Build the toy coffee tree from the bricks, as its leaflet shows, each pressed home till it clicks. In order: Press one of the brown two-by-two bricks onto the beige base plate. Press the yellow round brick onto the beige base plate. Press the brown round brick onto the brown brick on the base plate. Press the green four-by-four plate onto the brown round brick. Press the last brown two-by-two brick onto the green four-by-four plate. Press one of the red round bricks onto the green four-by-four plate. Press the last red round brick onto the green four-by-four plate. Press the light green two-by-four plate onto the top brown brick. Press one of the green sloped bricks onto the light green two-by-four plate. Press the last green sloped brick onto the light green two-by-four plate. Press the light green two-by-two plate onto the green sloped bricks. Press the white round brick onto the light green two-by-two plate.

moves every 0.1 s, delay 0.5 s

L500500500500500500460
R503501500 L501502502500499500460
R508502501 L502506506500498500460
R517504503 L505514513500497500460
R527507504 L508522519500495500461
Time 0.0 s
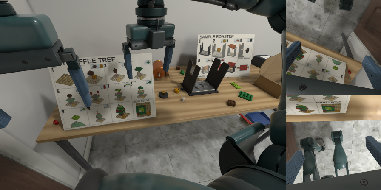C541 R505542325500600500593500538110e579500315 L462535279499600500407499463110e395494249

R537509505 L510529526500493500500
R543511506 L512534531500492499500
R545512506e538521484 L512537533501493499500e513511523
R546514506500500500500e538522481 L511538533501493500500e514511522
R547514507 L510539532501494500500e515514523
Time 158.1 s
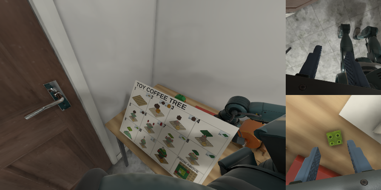C541 R583624315500600500401500487049e629541262 L415521259500600500597500525042e379501203

R500512500
R500506501
hold
R500500500
hold
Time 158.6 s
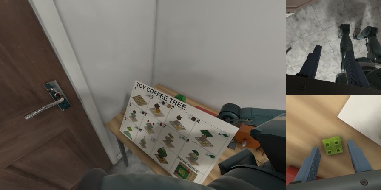C541 R582635315500600500401500488049e628541269 L415521259500600500597500525042e379501203

hold
R500500500500500500460
R500500500500500500460
R500500500500500500460
R500500500500500500463
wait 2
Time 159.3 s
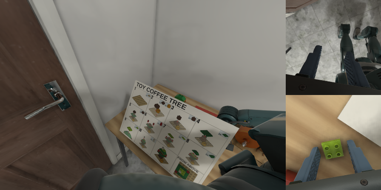C541 R582637316500600500401500488049e628541272 L415521259500600500597500525042e379501203

R500499500 L499500500
R500497500
R500492501 L498500500
R500487502 L497501499500501500500
R498483507500498500500 L497501499
R494480515500495500500 L497501499500501500500
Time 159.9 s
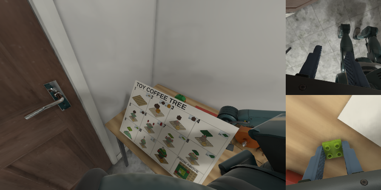C541 R582637316500600500401500488031e628541272 L415521259500600500597500525042e379501203

R491478526499492500500 Le501499496
R488478537499489500500
R485478544500486500500
R483479548500485500500
R483479549500485500500
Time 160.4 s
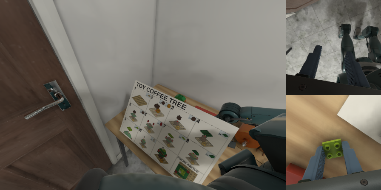C541 R582632317500600500401500488031e628541270 L413521259500600500597500524042e378502203

R483479549500485500500
R483479549501485500500
R483479549501484500500e475492537 Le500499500
R483480548500484500500e472490536
R483480549500483500500
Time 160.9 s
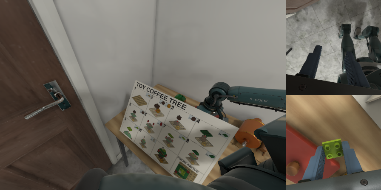C541 R575621336500600499406500467031e624541284 L413521259500600500597500523042e379502202

R485483544500484500500
R488488537501487500500
R492494527501491500500
R495501515501494500500
R498504507
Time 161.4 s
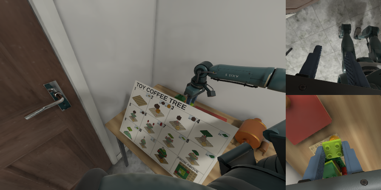C541 R566610362500600499419500442031e612538304 L413521259500600500597500523042e378502202

R499504503
R500503501
hold
hold
hold
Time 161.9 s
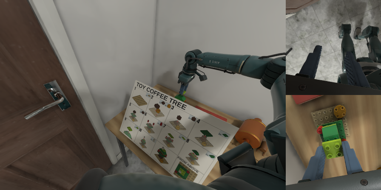C541 R561605379500600500433500426031e600537316 L413521258500600500597500523042e379502202

hold
R500503500
R500506500
R501510500
R501513501500499500500
R500512501
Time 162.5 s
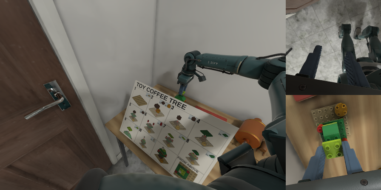C541 R560606380500600500433500426031e599537316 L413521259500600500597500523042e379502202

R500509500
R500506500
R500506500
R500507500
R500510500
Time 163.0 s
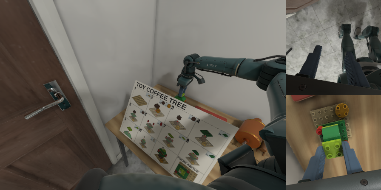C541 R561611380500600500434500425031e599538316 L413521259500600500597500523042e379502202

R500511500
R500510500
hold
hold
R500505500
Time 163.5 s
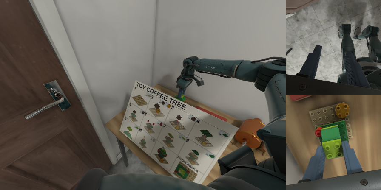C541 R561613380500600500434500425031e598540317 L413521259500600500597500523042e379502202

R500501500499500500511
R500500500
R500499500
hold
R500499500
L500500500
hold
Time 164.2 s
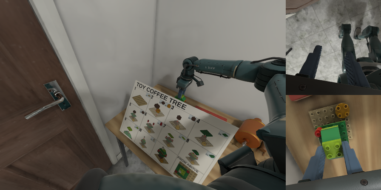C541 R561613380500600500434500425031e598540317 L413521259500600500597500524042e379502202

hold
R500498500
R500495500
R500491500
R499488499
R497487495500499500500
R495487490500497500491
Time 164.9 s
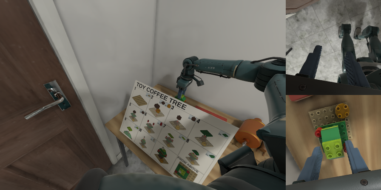C541 R561613380500600500434500425042e598540317 L413521258500600500597500523042e379502202

R491490481500495500500
R487494473500494499500
R485498470501493499500e511494490
R486500472500493500500e509495492
R489500478500494500500e507500494
